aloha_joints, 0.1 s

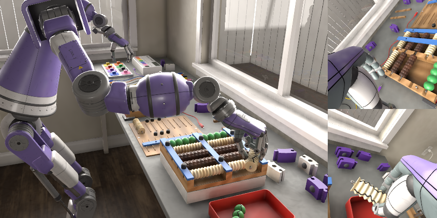R joints 34 60 2 74 34 -53 33, 499 -642 159, 13 -11 -98, 74 -64 18, 13, tips 16 27 124, 16 64 126, 6 45 63, -10 43 56. L joints 58 107 -63 126 96 -25 -14, 350 357 196, 0 0 -100, -86 51 0, 61, tips 15 -9 124, 21 -85 125, 4 -85 125, -12 -85 122. Torso joints 467. Base. Camera 36 -1267 611, 29 87 -39, 95 -32 -1
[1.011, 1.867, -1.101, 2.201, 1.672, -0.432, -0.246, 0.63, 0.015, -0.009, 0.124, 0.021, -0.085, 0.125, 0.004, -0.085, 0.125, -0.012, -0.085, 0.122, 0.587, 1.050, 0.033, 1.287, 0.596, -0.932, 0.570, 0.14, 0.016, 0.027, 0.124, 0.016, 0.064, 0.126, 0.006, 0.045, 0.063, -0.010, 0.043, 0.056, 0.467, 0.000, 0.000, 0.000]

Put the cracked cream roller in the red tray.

[1.011, 1.867, -1.101, 2.198, 1.676, -0.433, -0.251, 0.63, 0.015, -0.009, 0.124, 0.021, -0.085, 0.125, 0.004, -0.085, 0.125, -0.012, -0.084, 0.122, 0.587, 1.050, 0.032, 1.288, 0.595, -0.933, 0.572, 0.00, 0.017, 0.045, 0.119, 0.017, 0.047, 0.119, 0.006, 0.045, 0.063, -0.010, 0.043, 0.055, 0.467, 0.000, -0.027, -0.001]
